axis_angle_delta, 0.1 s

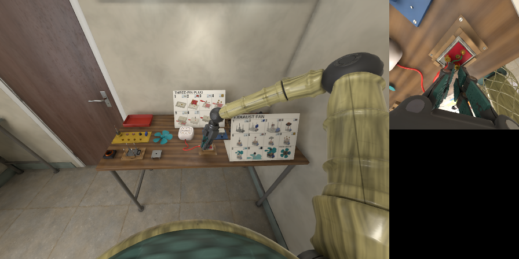R 696 -128 72, -12 27 -96, -91 -42 0, 11. Camera 134 -8 710, 75 -7 -66, -9 -100 0

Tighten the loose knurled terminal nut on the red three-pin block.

position: 0.1 0.1 0.0; rotation: 0.00 0.00 -1.00 4.5; gripper: 2.6
